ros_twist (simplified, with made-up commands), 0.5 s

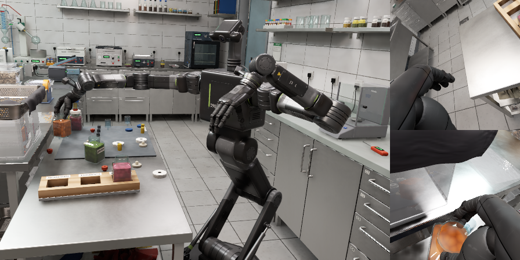R 540 -656 158, 33 6 -94, 18 -98 0, 44, tips 15 19 124, 24 77 125, 7 78 125, -10 42 56, -22 42 51. L 401 336 305, 0 0 -100, -97 25 0, 96, tips 15 12 123, 21 -106 124, 4 -106 125, -13 -107 122, -28 -104 102. Base. Camera 1233 1053 585, -67 -70 -26, -73 68 5

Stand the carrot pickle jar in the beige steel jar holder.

right_twist: {linear: {x: 0.047, y: 0.202, z: 0.061}, angular: {x: 0.01, y: -0.01, z: 0.23}}
right_gripper: {position: 0.029}
right_thumb: {thumb_x: 0.000, thumb_y: 0.000, thumb_z: 0.000}
right_index: {index_x: 0.000, index_y: 0.000, index_z: 0.000}
right_middle: {middle_x: 0.000, middle_y: 0.000, middle_z: 0.000}
right_ring: {ring_x: 0.000, ring_y: 0.000, ring_z: 0.000}
right_little: {little_x: 0.000, little_y: 0.000, little_z: 0.000}
left_twist: {linear: {x: 0.000, y: 0.001, z: 0.000}, angular: {x: 0.00, y: 0.00, z: 0.00}}
left_gripper: {position: 0.096}
left_thumb: {thumb_x: 0.000, thumb_y: 0.000, thumb_z: 0.000}
left_index: {index_x: 0.000, index_y: 0.000, index_z: 0.000}
left_middle: {middle_x: 0.000, middle_y: 0.000, middle_z: 0.000}
left_ring: {ring_x: 0.000, ring_y: 0.000, ring_z: 0.000}
left_little: {little_x: 0.000, little_y: 0.000, little_z: 0.000}
cmd_vel: {linear: {x: 0.000, y: 0.000}, angular: {z: 0.000}}
